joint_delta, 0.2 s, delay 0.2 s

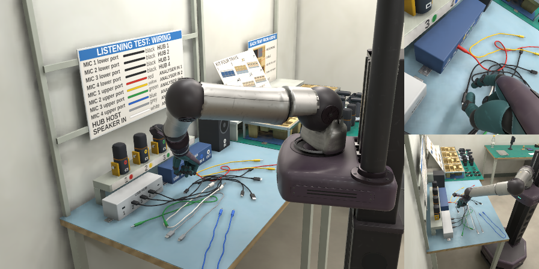R joints -30 80 -60 98 63 37 62, 523 -177 75, 23 14 -96, -29 -93 -21, 0, tips 32 69 105, 26 109 122, 6 40 65, -10 38 59, -22 38 55. Torso joints 776. Base. Camera 72 1037 729, 26 -90 -35, -96 -27 -4

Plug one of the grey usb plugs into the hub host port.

R500500500500500500500570t483419519i490496502m500503509r500502506l501501505 B500500500
